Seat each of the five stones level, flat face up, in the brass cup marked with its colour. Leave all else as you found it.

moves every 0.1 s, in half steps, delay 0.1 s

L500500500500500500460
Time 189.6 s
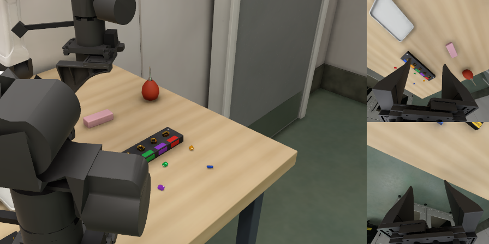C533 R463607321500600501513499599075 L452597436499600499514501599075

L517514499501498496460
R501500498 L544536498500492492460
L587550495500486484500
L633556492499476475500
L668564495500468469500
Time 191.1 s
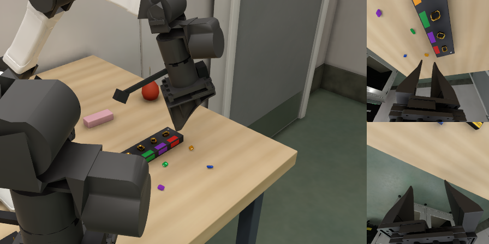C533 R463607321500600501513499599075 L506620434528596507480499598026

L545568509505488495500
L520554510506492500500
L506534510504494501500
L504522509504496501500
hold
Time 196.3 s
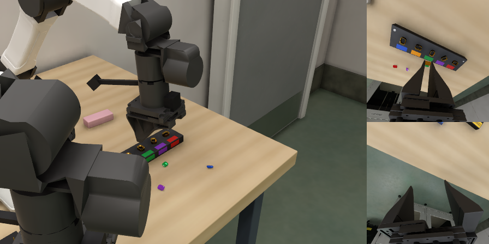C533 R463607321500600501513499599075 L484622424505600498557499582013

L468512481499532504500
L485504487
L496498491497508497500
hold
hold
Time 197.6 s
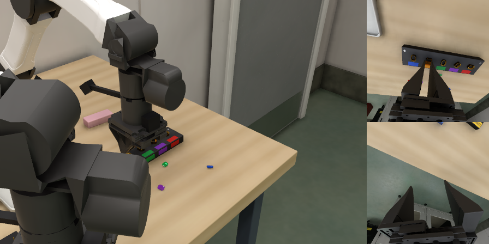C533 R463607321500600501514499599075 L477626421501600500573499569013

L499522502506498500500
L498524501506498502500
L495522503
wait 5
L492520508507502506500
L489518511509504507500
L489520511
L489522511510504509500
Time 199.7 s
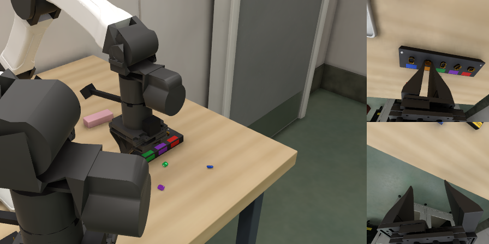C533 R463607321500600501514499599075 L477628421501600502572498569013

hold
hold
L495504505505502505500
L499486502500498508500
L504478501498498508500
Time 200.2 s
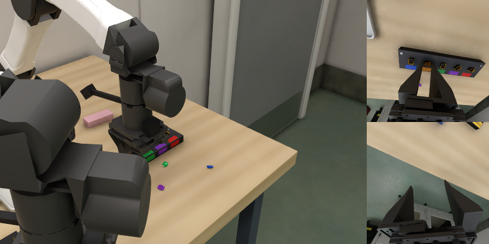C533 R463607321500600501514499599075 L477629421500600503573498569020

L509480496496498505500
L510486494495498503500
hold
hold
hold
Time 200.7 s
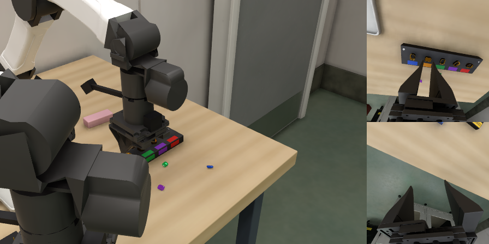C533 R463607321500600501514499599075 L478625421499600501572499570020

hold
hold
L500516500500500506486
L500526500502500509500
L495534505503500511500
L489542509506500514500
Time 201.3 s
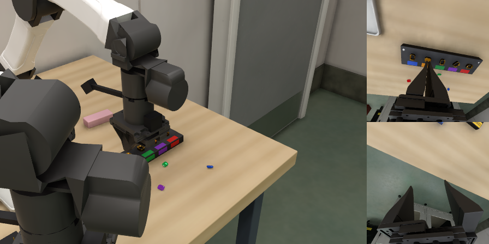C533 R463607321500600501514499599075 L478626421499600502572500570003

L487548511508500515500
L487550511508500515500
L487548511508500515500
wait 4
L498504501501500504500
L504468493494500498500
L507460491493500496500
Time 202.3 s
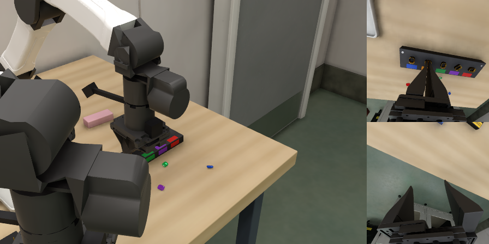C533 R463607321500600501514499599075 L478628421496600503572501570003

hold
L507464491
L504472493
L506474493495502496520
L526470491488514490500
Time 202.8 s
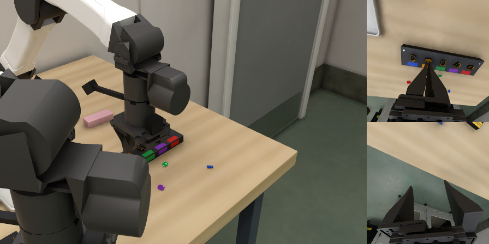C533 R463607321500600501514499599075 L478626421496600503572501570009

L552462485478528483500
L592458476465548469500
L630456468451564459500
L655460467440574454500
L665464465434578453500
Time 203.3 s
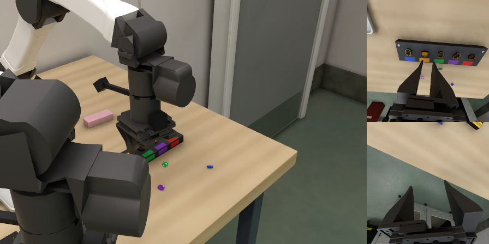C533 R463607321500600501514499599075 L485625420502600494581502558023

L661478466433580458500
L650492467433580467500
L635506469434578475500
L622526474438574485500
L601552481448562494500
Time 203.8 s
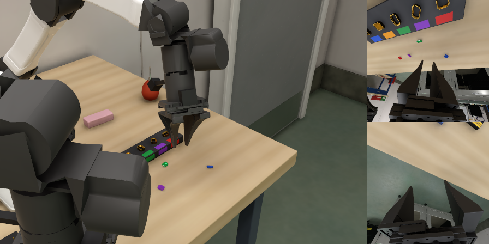C533 R463607321500600501514499599075 L509621418512591460597498526023

L580562487459548499500
L548558493
L520546495484518506500
L499530496
L492516498
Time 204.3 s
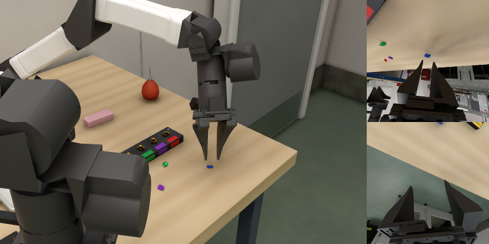C533 R463607321500600501514499599075 L523630418505582443600498506023

L495508496
L497508497497502503500
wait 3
L508502494492484498500
L517500490488470492500
L512504493489470495500
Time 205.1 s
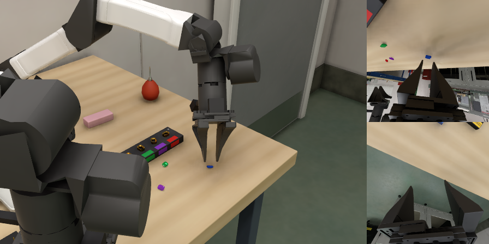C533 R463607321500600501514499599075 L522631418504581442600499506023

L505498497493478496500
L504514501498486499500
L500540506503492505500
L498546508502496507500
hold
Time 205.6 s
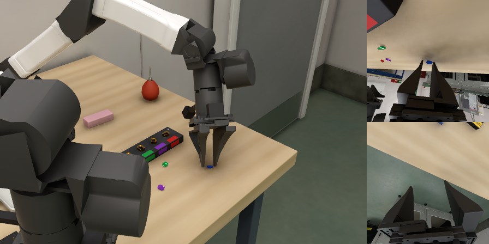C533 R463607321500600501514499599075 L521633418509580441599501516023

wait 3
L501512498505498495500
L503488490507498490500
L506492487
L507506491507498491500
L500522494507500498500
L494538498508500502500
L492540498
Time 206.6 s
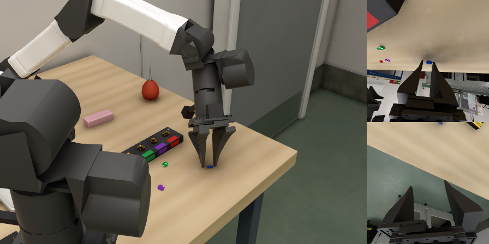C533 R463607321500600501514499599075 L521634417510581442599500517023

L492540498507500504500
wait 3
L492540498505500504497
hold
L488540499505500505497
hold
L486538498506500508497
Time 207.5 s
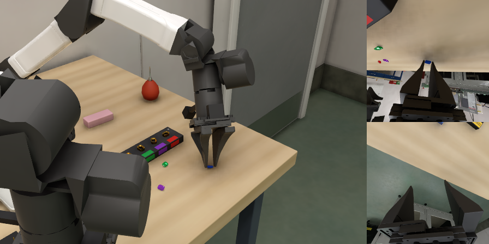C533 R463607321500600501514499599075 L522634417511581442599499517017

hold
L484538500506500508497
hold
hold
L484538500506502508496
L484538500506502508509
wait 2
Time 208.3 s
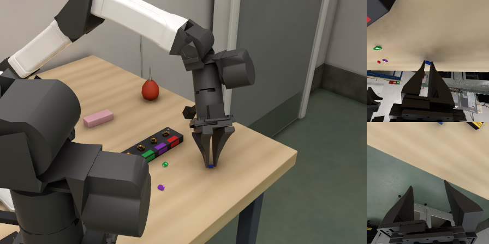C533 R463607321500600501514499599075 L522634417511581442599498517014

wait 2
L470498504512508508500
L451458511519518507500
L417428514534534505500
L384404515546552505500
L364402510557564497500
L351408504560574492500
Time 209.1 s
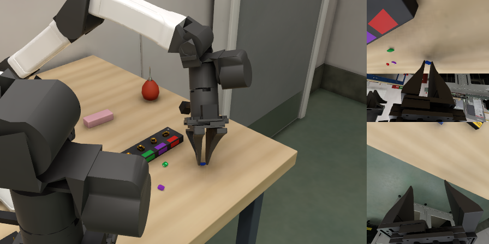C533 R463607321500600501514499599075 L516632418504586448600501509014

L347426499563576484500
L346454500564574480500
L348486503564570479500
L363504501559564475500
L384510499549556472500
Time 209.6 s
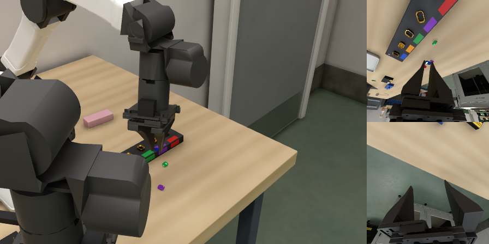C533 R463607321500600501514499599075 L488622414493598480594500467014

L408510495537548473500
L440506493
L464504494511522482500
L487500496
L500496500501504490500
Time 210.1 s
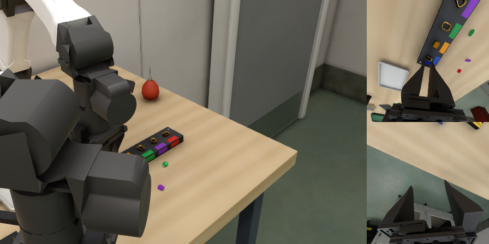C533 R463607321500600501514499599075 L470626413497600501584503445014

hold
L506488500498502493500
hold
L504486501
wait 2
L510486503498502491500
L515490504501502488500
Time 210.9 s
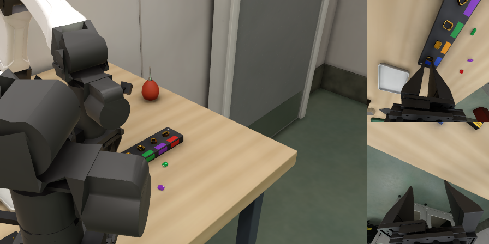C533 R463607321500600501514499599075 L470627413499600501583502444014

L513504506505502491500
L508518508507502496500
L506520508
hold
hold
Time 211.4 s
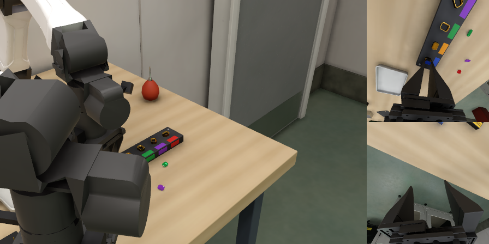C533 R463607321500600501514499599075 L472627413502600502583500444014

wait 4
L500520508506500502500
L499522510508498502500
L499524510
L497526510
L497524510508498502500
hold
hold
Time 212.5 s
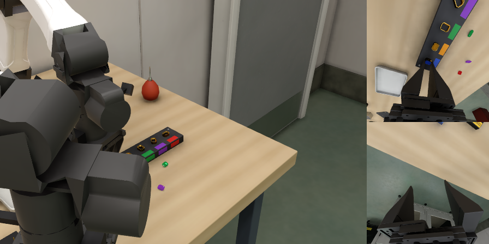C533 R463607321500600501514499599075 L472628413501600503583501445014

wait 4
L500520508506498502510
L500520508506498502506
hold
L498518508
L500500508501498502500
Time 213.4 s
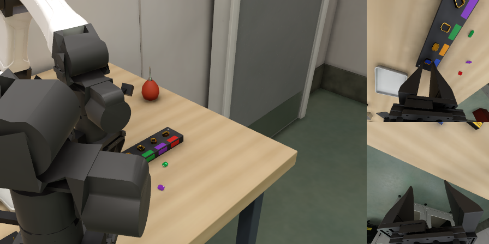C533 R463607321500600501514499599075 L472628413501600503583501445020

L504472507495500503500
L507458506493500504500
L506456502491500502500
L509456498
hold
hold
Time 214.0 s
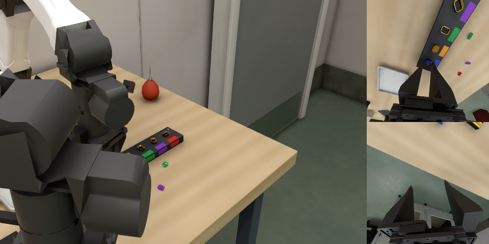C533 R463607321500600501514499599075 L472626414499600503584502445020

hold
hold
hold
L505488491490500497486
L505502489
L502518492493500502500
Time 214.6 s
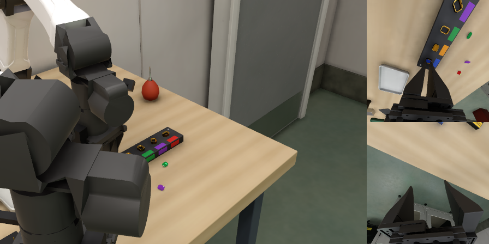C533 R463607321500600501514499599075 L472626414499600502584502445002

L499534498498500506500
L495546505504500509500
L491554510509500511500
L492554512509500511500
hold
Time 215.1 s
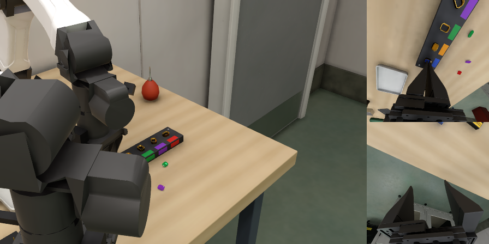C533 R463607321500600501514499599075 L472628413498600501584502445002

hold
L493542510
hold
hold
L499500504501500504500
L505464497496500499500
L505456497494500498500
L505456495
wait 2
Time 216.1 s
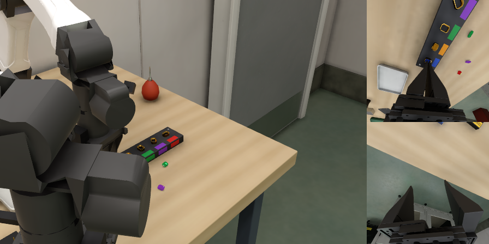C533 R463607321500600501514499599075 L472626413498600502584503445002

L509478490489496509521
L520482481480492521500
L551482460462484531500
L582490444446476539500
L603512435437474540500
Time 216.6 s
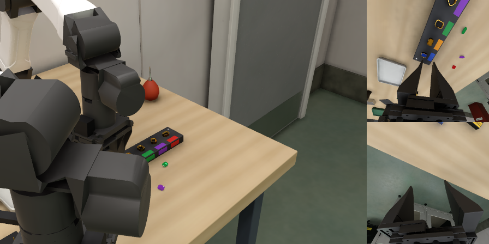C533 R463607321500600501514499599075 L476622410494600493585501448023

L612530434433474537500
L605542438438478528500
L588550444447484518500
L553558461465492513500
L525558476481496509500
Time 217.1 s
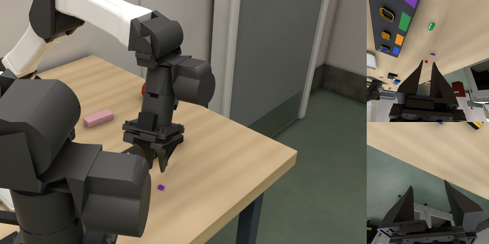C533 R463607321500600501514499599075 L496626403485591462592499462023

L506546485490500507500
L498532491496502505500
hold
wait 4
L487534494495504509500
L482544489493508510500
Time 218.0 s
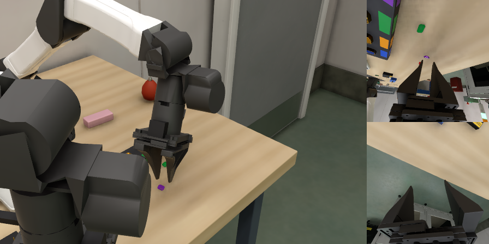C533 R463607321500600501514499599075 L498629401484589457593499463023

L482548489
L483550493495506509500
L487550496497504510500
L487548501499502510500
L489544501502502509500
